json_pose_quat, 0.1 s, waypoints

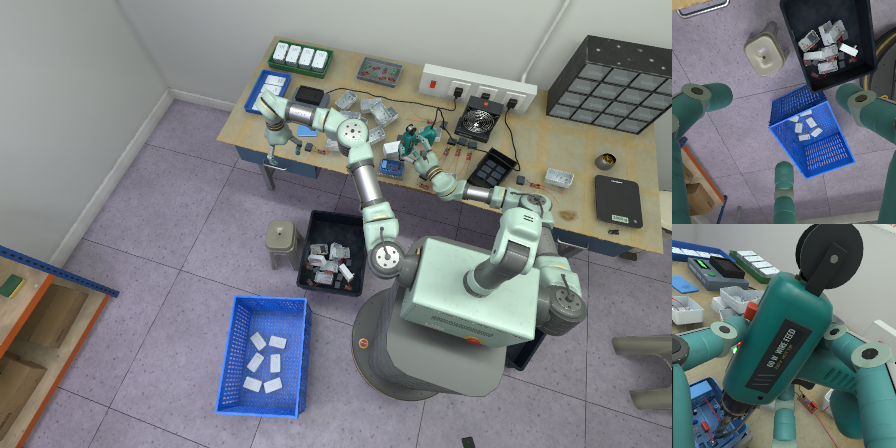R 604 250 187, 70 71 -7, 70 -70 -15, 54, tips 0 -38 146, 21 18 150, -34 21 151. L 392 685 235, 0 0 -100, 29 -96 0, 88, tips 0 52 147, 45 -26 147, -45 -26 147. Base. Camera -267 236 1275, 39 15 -91, 31 -95 -2
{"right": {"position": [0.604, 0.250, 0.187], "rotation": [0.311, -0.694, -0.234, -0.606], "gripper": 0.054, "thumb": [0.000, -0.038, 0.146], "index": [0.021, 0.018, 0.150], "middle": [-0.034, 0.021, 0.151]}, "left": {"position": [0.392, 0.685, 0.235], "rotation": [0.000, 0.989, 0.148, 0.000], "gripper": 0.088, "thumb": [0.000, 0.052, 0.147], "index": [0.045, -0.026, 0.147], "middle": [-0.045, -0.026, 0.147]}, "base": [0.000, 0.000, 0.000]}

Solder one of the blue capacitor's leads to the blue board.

{"right": {"position": [0.608, 0.251, 0.207], "rotation": [0.310, -0.693, -0.236, -0.607], "gripper": 0.040, "thumb": [0.000, -0.024, 0.143], "index": [0.010, 0.004, 0.146], "middle": [-0.018, 0.010, 0.147]}, "left": {"rotation": [0.000, 0.990, 0.143, 0.001], "gripper": 0.089}}
